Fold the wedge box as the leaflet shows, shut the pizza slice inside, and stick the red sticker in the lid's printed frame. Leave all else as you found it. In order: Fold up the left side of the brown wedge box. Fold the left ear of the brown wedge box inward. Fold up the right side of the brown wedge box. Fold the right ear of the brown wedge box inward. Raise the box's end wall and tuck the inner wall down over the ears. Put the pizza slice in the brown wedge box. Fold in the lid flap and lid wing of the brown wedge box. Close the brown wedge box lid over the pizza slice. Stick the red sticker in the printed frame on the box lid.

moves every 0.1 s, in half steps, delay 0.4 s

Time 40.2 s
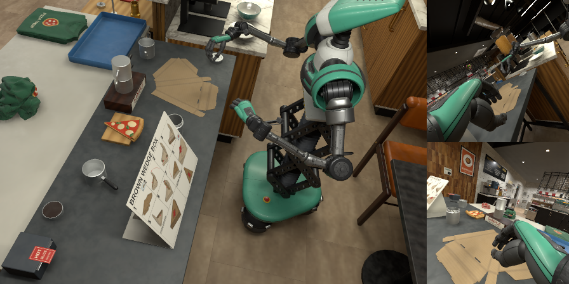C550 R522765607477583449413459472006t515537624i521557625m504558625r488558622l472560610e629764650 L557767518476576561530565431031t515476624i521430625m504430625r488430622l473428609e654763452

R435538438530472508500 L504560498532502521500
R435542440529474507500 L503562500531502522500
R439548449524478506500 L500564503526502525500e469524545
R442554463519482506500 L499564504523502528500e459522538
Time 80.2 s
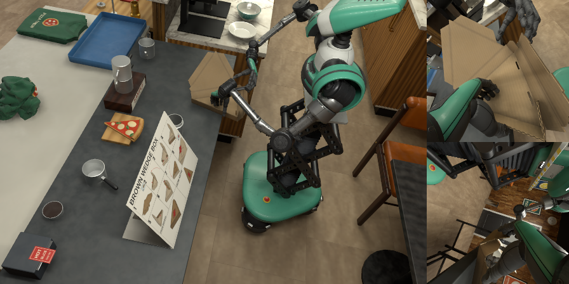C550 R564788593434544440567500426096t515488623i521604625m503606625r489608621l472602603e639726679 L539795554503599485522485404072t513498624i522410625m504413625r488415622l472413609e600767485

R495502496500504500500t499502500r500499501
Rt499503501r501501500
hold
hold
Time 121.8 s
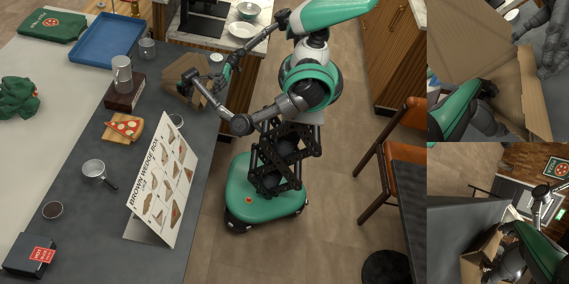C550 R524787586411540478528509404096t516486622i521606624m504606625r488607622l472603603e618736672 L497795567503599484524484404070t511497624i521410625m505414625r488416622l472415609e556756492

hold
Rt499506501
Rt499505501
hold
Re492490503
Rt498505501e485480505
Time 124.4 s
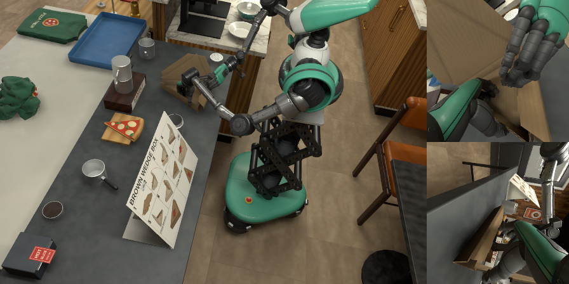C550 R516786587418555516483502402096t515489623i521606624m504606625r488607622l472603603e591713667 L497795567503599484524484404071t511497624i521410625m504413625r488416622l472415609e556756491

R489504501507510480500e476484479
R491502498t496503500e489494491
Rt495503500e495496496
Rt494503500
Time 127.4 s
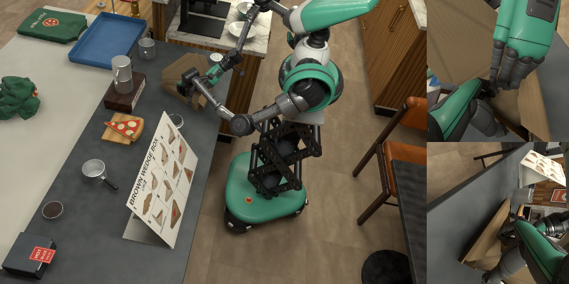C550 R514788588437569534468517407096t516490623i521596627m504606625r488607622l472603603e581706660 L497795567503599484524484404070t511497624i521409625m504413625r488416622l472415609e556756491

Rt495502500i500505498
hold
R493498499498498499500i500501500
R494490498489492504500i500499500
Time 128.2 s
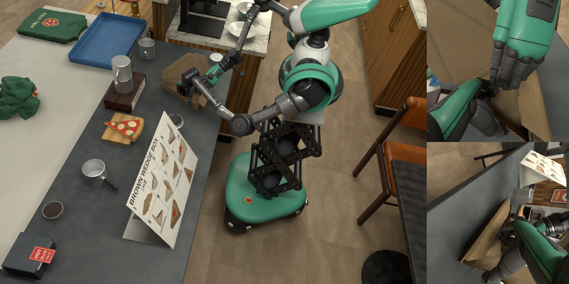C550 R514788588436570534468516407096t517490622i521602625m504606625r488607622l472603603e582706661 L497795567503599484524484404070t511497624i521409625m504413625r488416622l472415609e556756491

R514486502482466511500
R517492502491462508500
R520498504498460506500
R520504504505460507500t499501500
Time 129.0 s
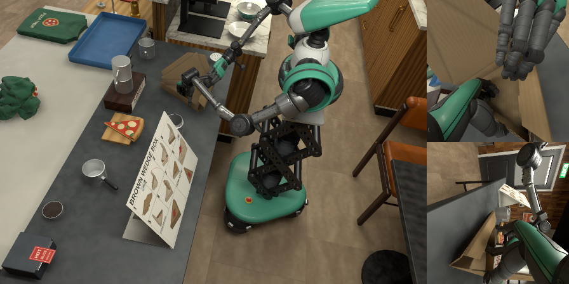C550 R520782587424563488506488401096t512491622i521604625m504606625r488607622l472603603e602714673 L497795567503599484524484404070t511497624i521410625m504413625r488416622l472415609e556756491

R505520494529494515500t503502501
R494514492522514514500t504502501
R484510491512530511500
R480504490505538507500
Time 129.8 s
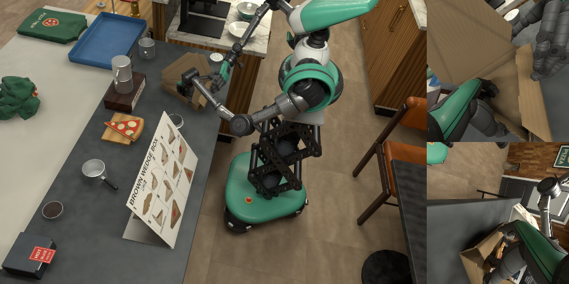C550 R522787587416554493518516403096t514489622i520604625m504606625r488607622l472603603e595708670 L497795567503599484524484404071t510497624i521409625m504413625r488416622l472415609e556756491

Ri504506498
Ri505507498
Ri505507498
Rt499502500i506507497
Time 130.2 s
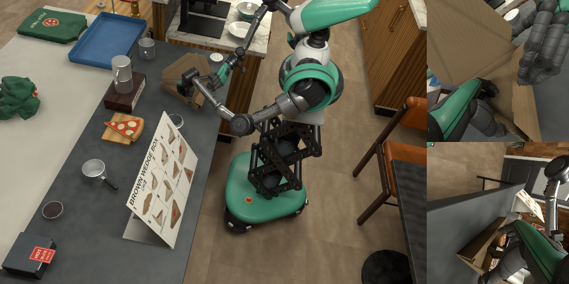C550 R521786586415552505503515401096t517489622i518602625m504606625r488607622l472603603e593709669 L497795567503599484524484404070t510497624i521410625m504413625r488416622l472415609e556756491

Rt498502500i506505498
hold
Ri506504499
hold
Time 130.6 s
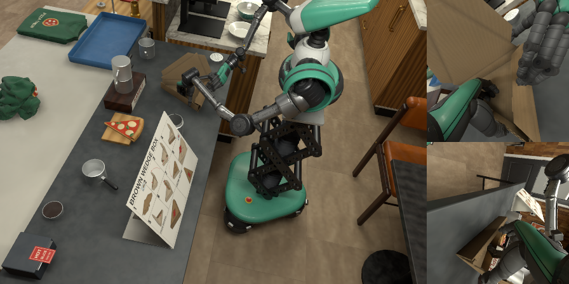C550 R520786586415552505503515401096t517490622i519607624m504606625r488607622l472603603e593709669 L497795567503599484524484404070t510497624i521409625m504413625r488416622l472415609e556756491

hold
Rt497503500i505502499
Ri505501500
hold
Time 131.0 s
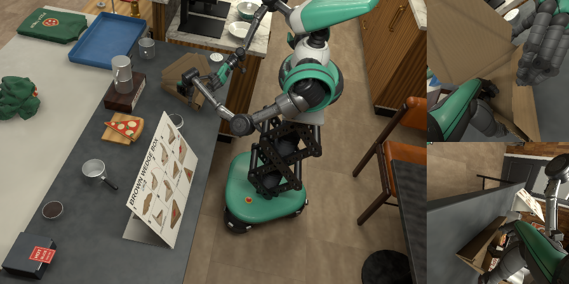C550 R520786586415552506503515401096t516490622i521608623m504606625r488607622l472603603e593709669 L497795567503599484524484404071t510497624i521409625m504413625r488416622l472415609e556756491

Ri504499501
hold
Ri504498501
hold
Rt497502501
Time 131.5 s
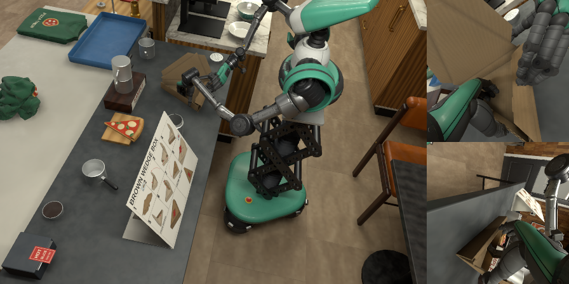C550 R520786586415552505503515401096t516490622i522609623m504606625r488607622l472603603e593709669 L497795567503599484524484404070t510497624i521410625m504413625r488416622l472415609e556756491

Ri504498501
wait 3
Ri503498501
hold
hold
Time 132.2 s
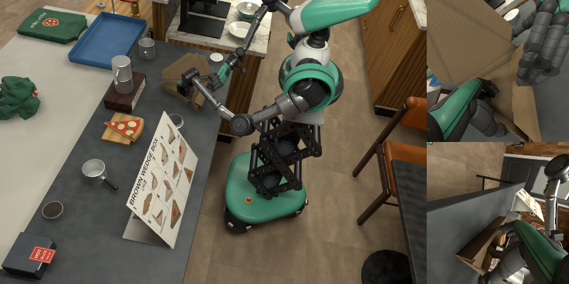C550 R521786586415552505503515401096t515489622i521607624m504606625r488607622l472603603e593709669 L497795567503599484524484404071t510497624i521409625m504413625r488416622l472415609e556756491

hold
Ri503497501
R494508500504504498500t499510503i502496501m500497500r500497500l500497502
R501506496507514498500t500508502i500491501m500491500r500492500l500493504e484502491
R511506494511526496500i500486502m500488500r500488500l500490505e478508489
R515508492508532497500t500505501i501482502m500488500r500488500l500490504e478524486
R511508494504534498500i501483501m500488500r500488500l500490503e481536486
R505508494498534499500i501485501m500488500r500488500l500490502e479540482
R502508494496534499500i500486500m500488500r500488500l500488501
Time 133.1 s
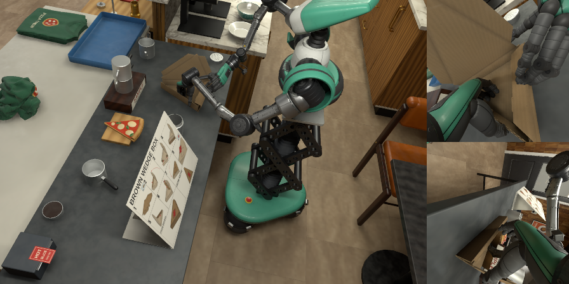C550 R522786586416552513496517402095t515491623i520603624m504599625r488599622l472597606e592710668 L497795567503599484524484404070t510497624i521409625m504413625r488416622l472415609e556756491

R501508493494526500500i500486500m500488500r500488500l500488500
R497508495492516501500i500487500m500488500r500488500l500490500
R494506495490508502500i500487500m500490500r500493500l500497500
R493506496489504504500i500496500m500495500r500495500l500497500
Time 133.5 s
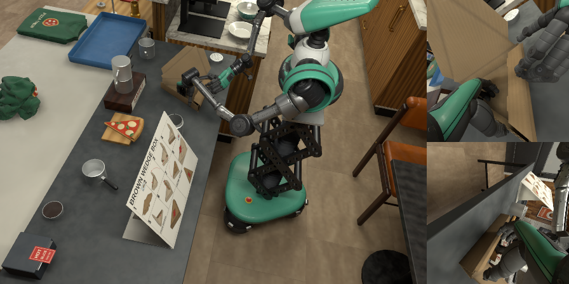C550 R525787584421554530475517405076t515495624i521588625m504584625r488584622l472583610e588717665 L497795567503599484524484404071t510497624i521409625m504413625r488416622l472415609e556756491

R491506495489500504500i500496500m500497500r500497500
R491506495487500502500t500507501i500499500
R491506492487498502500t501520502i500494499m500496499
R491506492487498502500t501533500i500489498m500492498
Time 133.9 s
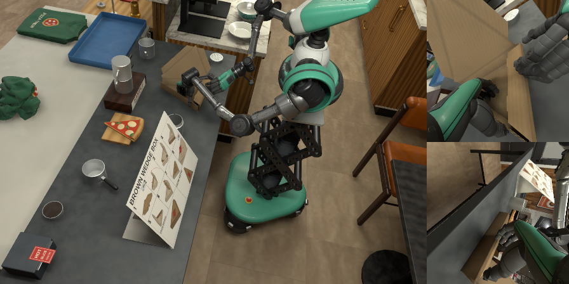C550 R525788582423555533468510406062t515495624i521573625m504571625r488573622l472575610e587720664 L497795567503599484524484404071t510497624i521409625m504413625r488416622l472415609e556756491

R492506491490498502500t502534497i500487497m500491497
R491504492490500502500t501526495i500488497 L505530494490500496500
R491504492487498502500t499502499i500509503m500506502 L502530494490506496500
R491504492487496502500 L499530492490514496500
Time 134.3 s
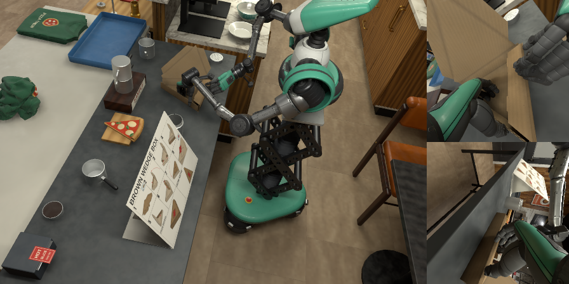C550 R524789581422556527469502405039t516512626i521565624m504567624r488571622l472573609e589723664 L497795567503599484524484404071t510497624i521409625m504413625r488416622l472415609e556756491

R492502493480494504500t498488502 L499530492489518498500
R490502496476494506500t499490501i500507501 L498530493489518498500
R489500498472494507500t500492501e528518511 L498530493490518496500
R490500496471494506500i500501500 L498530493488520495500
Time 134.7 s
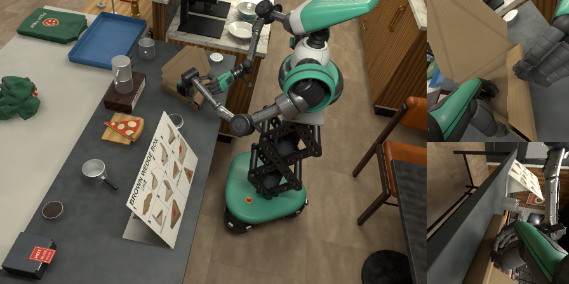C550 R523789578420557522470494405021t515530623i521564624m504567625r488571622l472573609e590725665 L497795567502599484520484403071t512497624i521409625m504413625r488416622l472415609e555756492

R490502496471496506500 L497530492487520497500
R491502495471498506500t503499501 L497530492489520498500
R490502496471498506500t504501501 L497530492489520498500i502503501r500493500l500494499
R491502498471500506500t504502501 L497530492490520496500i502503501m500497500
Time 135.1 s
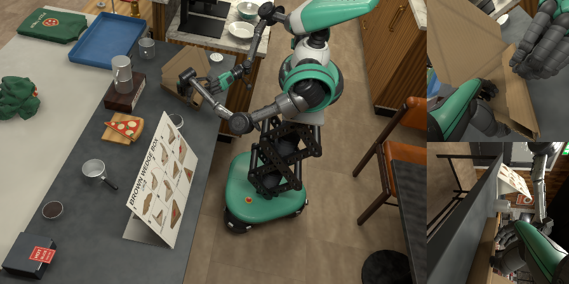C550 R523788576417556509474476406035t513520624i521571625m504570625r488571622l472573609e595728667 L496795567500599484508484402072t514497624i520407624m504413625r488416622l472415609e554754493

R491504498472508502500t504504500 L497530492489520498500i502504501m499496500l500495499
R491506498473518497500t504504500 L497530492490520499500m499495500
R490504496475526492500t504503500 L495530490489520498500i503505502
R490502499478530489500t501503500 L496530489489518498500i503506502
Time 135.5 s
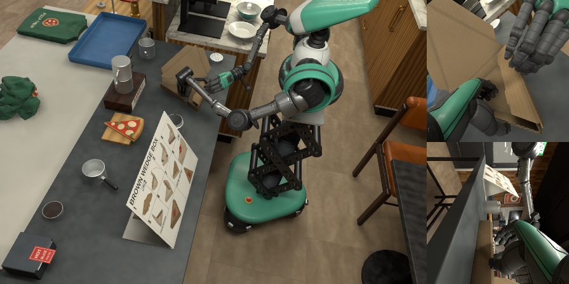C550 R522787575415553498475458413036t513519625i521570626m504570625r488571622l472573609e600734667 L495795567498599484495484401071t514496624i519407624m504413625r488411622l472410609e552752495

R490500499483532485500e480516483 L498530490489514498500i503507502m500496501
R489500501485532484500t499502499 Li504509502
R489498501486532482500
R487500502483532483500t498502499 Li504510501
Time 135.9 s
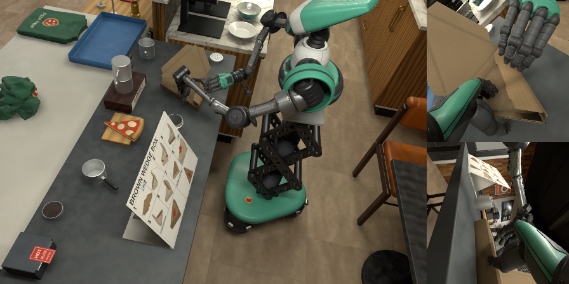C550 R521788575418557502460445426032t518523625i521570626m504570625r488571622l472573609e599739665 L493794567496599484483484403072t515496624i519406625m504410625r488410622l472408608e551750497

R489500504483530483500 Li504511501
R488498505483530483500t497502500 Li504511501
R489498506482530484500t497501500 Li504511501
R490500505481530486500t496501500
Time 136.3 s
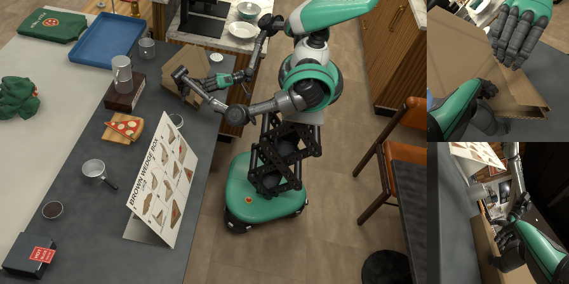C550 R520788576427567513439444444031t518524624i521570626m504570625r488571622l472573609e596742661 L493794567495599484480484403072t515496624i520407625m504410625r488410622l472408608e550749498

R491500508481528486500e486510482 Li503511500
R491500508479528484500t496501500i500499500e485508484
R491502508479528484500
R491502508478530486500
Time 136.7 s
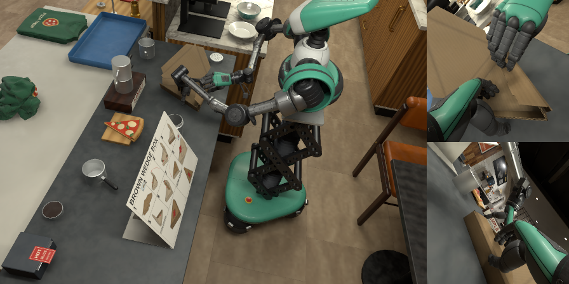C550 R519788577438577518423446465031t516524624i521571626m504570625r488571622l472573609e593746657 L493794567495599484481484403071t515496624i522409625m504410625r488410622l472408608e550749498

R492504509479530487500 L503530487i500508501
R492504509478530489500t500500499i500498499 Li500507501
R492506509478530489500 Li500506501
R494506510480528490500t502499500i500498499 Li499506501m501496501
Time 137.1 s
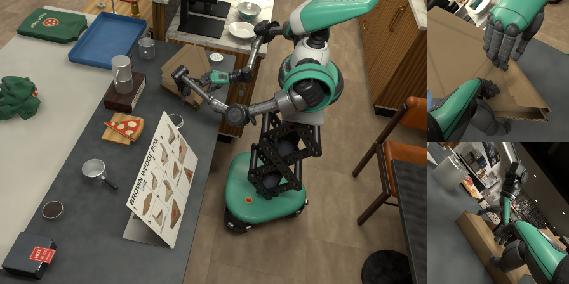C550 R519788578450585516413451489031t513524624i521571626m504570625r488571622l472573609e591748654 L493795567495599484480483403069t515496624i523412625m504411625r488410622l472408608e550749498

R495508509487518494500i500498500 Li499505501
R496508505495508496500
Ri500500501 Li499505501
Li499504501m502497501
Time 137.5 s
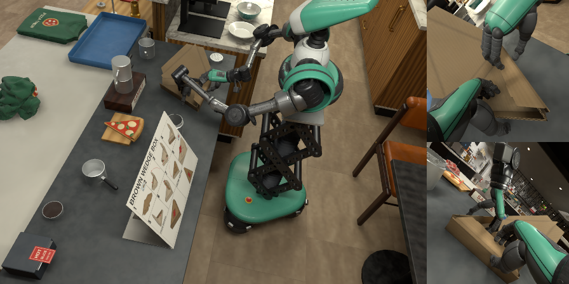C550 R518787579459590512411457514030t513524624i521570625m504570625r488571622l472573609e591751650 L493794567495599484480483403069t515496624i523413625m503410625r488410622l472408608e550749498

hold
Li500503500
R496508502498500496500t500503500i500496500m500496500r500496500l500497500 Li500503500
R494512500496502486500t501504499i500497499m500498499l500495500 Li500502500
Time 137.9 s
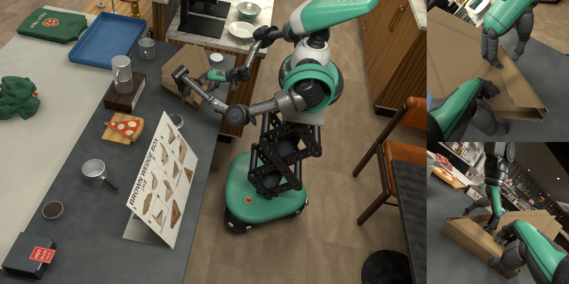C550 R518788580460591511411459518031t515524624i521569626m504571625r488571622l472573609e591752650 L494794567496599484480483403069t515496624i521413626m503410625r488410622l472408608e550749498

R490516499493502475500t501515497i500491498m500495499r500496500l500496500e487492494
R490520499492502466500t503525492i499485496m500492497e484490494
R490524499490500462500t503527490i499482495m500490497r500496500l500496500e483490493 L501532490490500499500i499501500m501498501
R492524501490500460500t502518494i499486496m500493498
R492528501492500458500t502510496r500496500l500496500 Li499500500
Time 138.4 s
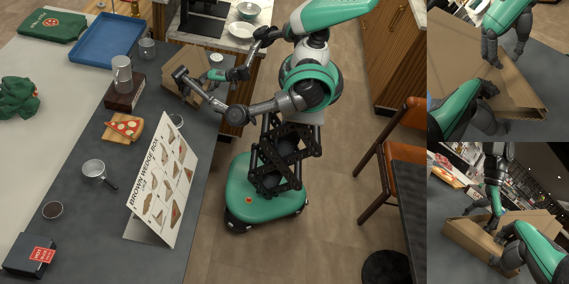C550 R518788579464593510409463520028t515527624i521569626m504570625r488567622l472569609e589751649 L494794567495599484480483403070t515496624i521413626m504410625r488410622l472408608e550749498

R494532500492498458500t502511496 L498530490
R497504500502500507500t502508498i500489498m501497500 L494504500500500500500i499499500
Rt501503500i501493499m501499501
Rt500497501i501497500m500501501 Li500499500m501499501
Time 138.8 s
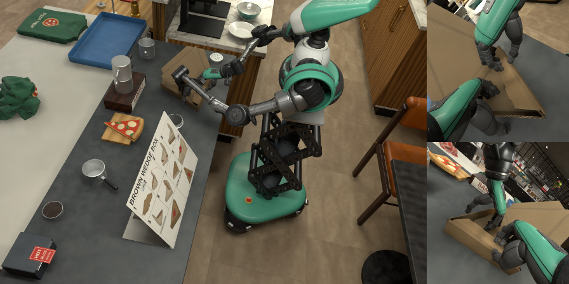C550 R517789579486599504404486523014t515538621i520567625m503567624r488563622l473565609e586749648 L494794567495599484480483403069t515496624i521413625m504410625r488410622l472408608e550749498

Rt500498501i500498500m500500501r500498500l500498500 Li501499500
Li501499500
Lm499500501
Rt500502500i500499500m500499500r500498500l500498500 Li500499500
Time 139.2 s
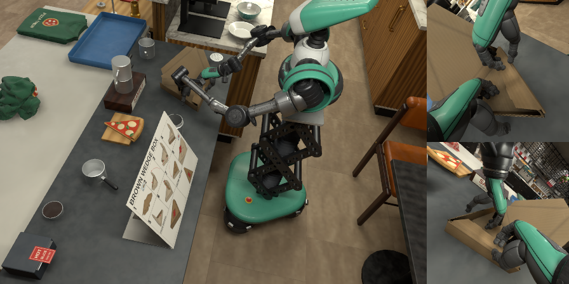C550 R517788579486599504404485523011t515536622i521562624m504564624r488562622l473564609e586750648 L493794567495599486480485403070t515496624i520412625m505409625r488410622l472408608e551750497

R497510500500498494500t500501500r500499500l500499500
R498510499496496486500t500497500i501503500m500502500r500504500l500503500 L498510499
R497510497494496479500t500492501i501507501m500505500r500509500l500508500 L498514499m499500500
R495510496494496476500t500490501i501508501m500506500r500509500l500508500 L498516499
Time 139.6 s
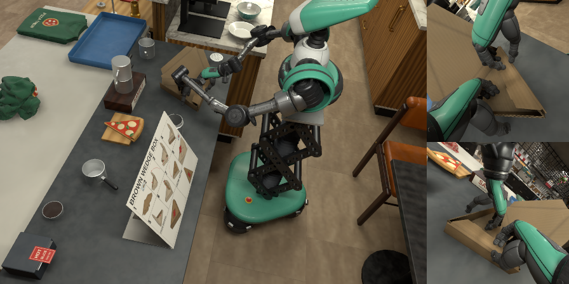C550 R517788579486599504404485523013t515534623i520561624m504564625r488560622l473562609e586749648 L493794567495599485480484403070t515496624i521411625m505410626r488410622l472408608e550750498

R495514496493496478500i500509502m500506501r500507500l500507500 L497518497
R498520496495498482500i500509502m500503501 L497520497
R500526497498498485500i501509502
R498534496498498485500i501509502 Lm499498500
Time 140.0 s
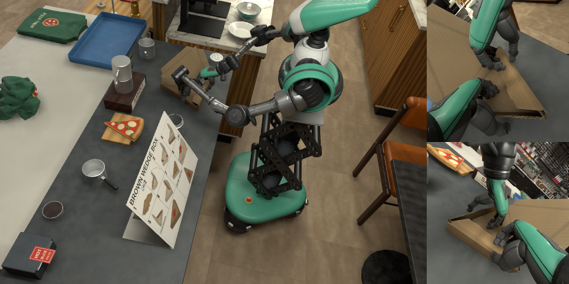C550 R517787579497600501403496522022t515528624i521563624m504567625r488566622l473568609e585749647 L494795567495599485480485403070t515496624i521411625m504411625r488410622l472408608e551750498

R497540497497498482500i501509502m500499500 Li500498500m499497500
R493530499496500483500i500501500
R498532499496498483500i500497499
R501532498496498483500i500496499m500502503 Li500498500m499497501
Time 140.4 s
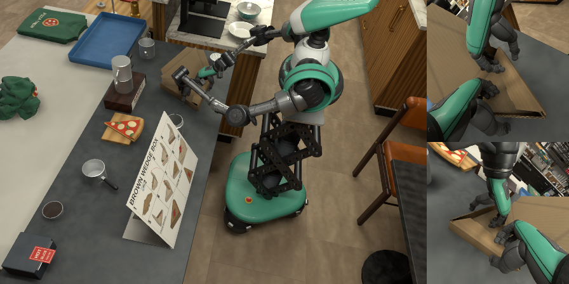C550 R517790579506600499403507521031t515524624i521571626m504570625r488570622l473571609e584749646 L494795567495599486480486403069t515496624i521412625m504412625r488410622l472408608e551750498

R504532498496498486500i500497500e497500497
Li500498500
R507528498i500499500m500504505 Li500497500
Rt500504499i500498499m500507505r500496500l500497500 Lm499496501
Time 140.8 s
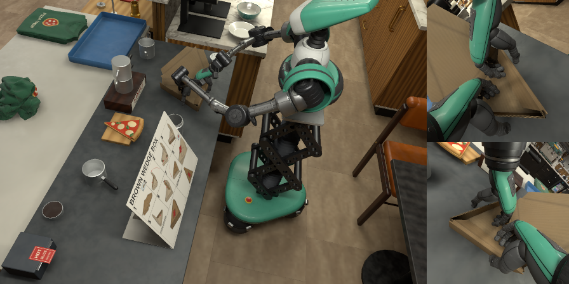C550 R515791579515599497403515521029t515524624i521571625m504566621r488570622l473571609e582749645 L493795567495599487480486403070t515496624i521411625m504411625r488410622l472408608e551750498

Rt501507499i500497499m500505504
Lt501495500
Lt503482500
Rr500499500 L497520497
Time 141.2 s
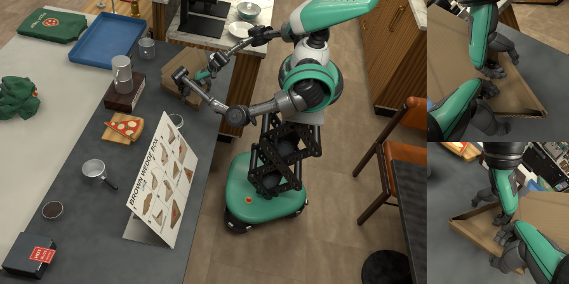C550 R515792579516599496404517521028t515524624i521569625m504566621r488569622l473571609e582748645 L493795567495599487480486403070t515496624i521411625m504411625r488410622l472408608e551750498

hold
hold
Lt501495500
hold
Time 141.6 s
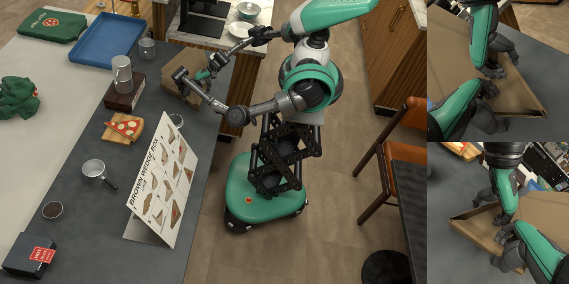C550 R515792579516599496404517521027t515526624i521569625m504568621r488566622l473569609e582748645 L493795567495599487480486403056t517482625i521411625m504411625r488410622l472408608e551750498

Lt501495500
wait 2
R511520496509498505500t500502500i500500501m500503503r500502500l499502500
R515516498520494517500t500487502i500511502m500516505r500511503l499513500
R517516499524490521500t500472502i500525502m500528505r500529502l499526498
R514516502527488518500t500466500i500529499m500533502r500536499l500528495
R510510504528488517500t500473497i500527495l500520494
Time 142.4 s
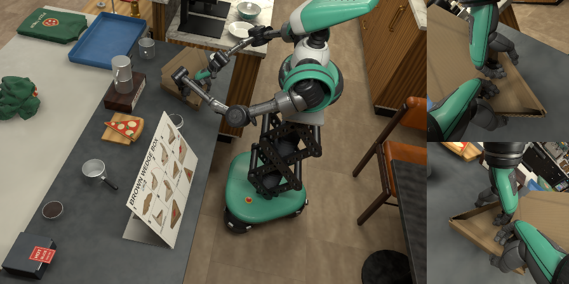C550 R515792579516599496404517521028t515526624i521569625m504568622r488566622l473569609e582748645 L493795567495599487480486403054t517479625i521410625m504410625r488410622l472408608e551750498

R509504502526488515500i500514496m500512498r500516497l501510495
R507502504527486505500t500493498i500506499r500506499l500506497
R506502505530482497500r500502500l500504498
R505500507529480491500
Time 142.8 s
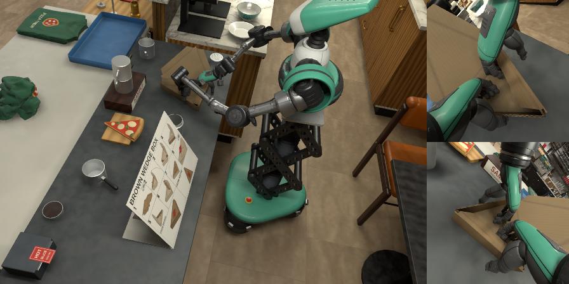C550 R518794579501599514401499516084t515498626i521596626m504599627r488598623l472596607e582749644 L493795567495599487480486403055t517480625i521410625m504410625r488410622l472408608e551750498

R503500508530480487500
R505498510530478487500
R505498510532476488500e480478493
R506498508532476491500
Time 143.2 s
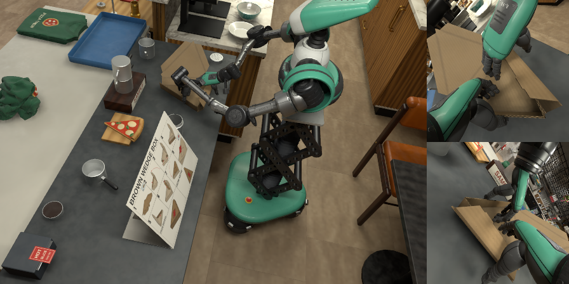C550 R520794581495594533400493505096t515488623i521606624m504606625r487607622l472604603e580747643 L493795567495599487479486403055t517480625i521410625m504410625r488410622l472408608e551750498

R505498510532476491500
R505498510529474491500
R502498510526472491500
R501498511521468492500
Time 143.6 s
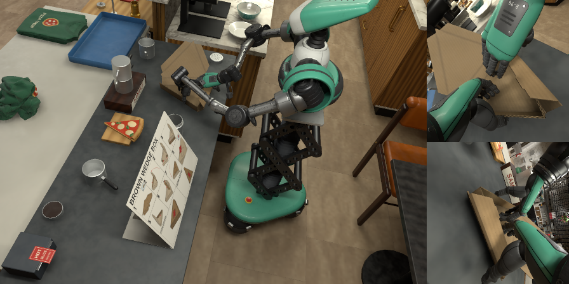C550 R521793583496585552401502488096t515488623i521606624m504606625r487607622l472604602e576744641 L493795567495599487479486403055t517480625i521410625m504410625r488410622l472408608e551750498

R498498511515464492500
R498496511514460491500
R498496511514460491500e509470532
R497496513512460492500e509468532
